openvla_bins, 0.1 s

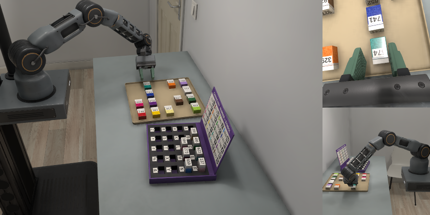R -70 -153 1476, 13 97 -18, -98 10 -17, 43. Base. Camera 804, 2 -81 -59

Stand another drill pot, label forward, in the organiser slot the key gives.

127 133 132 130 127 127 118 128 128 128
